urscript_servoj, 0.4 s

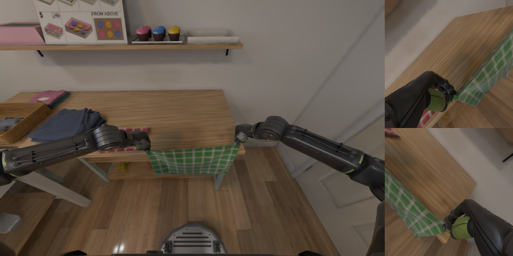R joints 58 59 -67 115 50 -63 41, 487 -222 933, -1 -1 -100, 96 28 -1, 0, tips 17 42 124, 22 51 126, 8 48 125, -12 47 122, -27 49 109. L joints 71 64 -86 124 46 -61 58, 448 220 932, -2 1 -100, -98 20 2, 0, tips 16 -47 122, 27 -54 126, 4 -52 125, -12 -47 122, -27 -49 109. Torso joints 459. Base. Head 0 46. Camera 104 0 1429, 70 0 -72, 0 -100 0
servoj([1.0099, 1.0329, -1.1760, 2.0007, 0.8733, -1.0976, 0.7148]) # right
rq_move(255) # right
set_thumb([0.017, 0.042, 0.124]) # right
set_index([0.022, 0.051, 0.126]) # right
set_middle([0.008, 0.048, 0.125]) # right
set_ring([-0.012, 0.047, 0.122]) # right
set_little([-0.027, 0.049, 0.109]) # right
servoj([1.2406, 1.1238, -1.5048, 2.1597, 0.7972, -1.0705, 1.0062]) # left
rq_move(255) # left
set_thumb([0.016, -0.047, 0.122]) # left
set_index([0.027, -0.054, 0.126]) # left
set_middle([0.004, -0.052, 0.125]) # left
set_ring([-0.012, -0.047, 0.122]) # left
set_little([-0.027, -0.049, 0.109]) # left
set_torso([0.459])
set_base([0.000, 0.000, 0.0000])
set_head([0.0012, 0.7990])

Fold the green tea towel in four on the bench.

servoj([1.0232, 0.9738, -1.1726, 1.8930, 0.8753, -1.0700, 0.6624]) # right
set_thumb([0.019, 0.074, 0.106]) # right
set_index([0.018, 0.030, 0.116]) # right
set_middle([0.005, 0.038, 0.121]) # right
servoj([1.2407, 1.0739, -1.4941, 2.0569, 0.8075, -1.0339, 0.9601]) # left
set_thumb([0.019, -0.071, 0.108]) # left
set_index([0.020, -0.036, 0.118]) # left
set_middle([0.005, -0.045, 0.121]) # left
set_base([0.000, 0.000, 0.0001])
